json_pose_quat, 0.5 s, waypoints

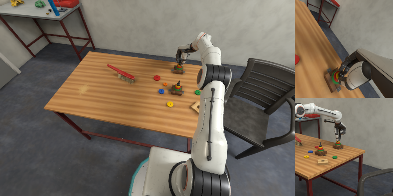R 906 70 97, 0 0 -100, 87 49 0, 19, tips 21 43 177, 34 84 178, 9 84 178, -14 60 80, -31 59 73. Base. Head 12 54. Camera 14 171 772, 57 12 -81, 20 -98 0
{"arm": {"position": [0.906, 0.070, 0.097], "rotation": [0.002, 0.504, 0.864, 0.000], "gripper": 0.019, "thumb": [0.021, 0.043, 0.177], "index": [0.034, 0.084, 0.178], "middle": [0.009, 0.084, 0.178], "ring": [-0.014, 0.060, 0.080], "little": [-0.031, 0.059, 0.073]}, "base": [0.000, 0.000, 0.000], "head": [0.203, 0.948]}

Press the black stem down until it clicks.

{"arm": {"gripper": 0.028, "thumb": [0.021, 0.041, 0.177], "index": [0.034, 0.089, 0.178], "middle": [0.009, 0.089, 0.178], "ring": [-0.014, 0.058, 0.083], "little": [-0.031, 0.058, 0.076]}, "head": [0.196, 0.945]}
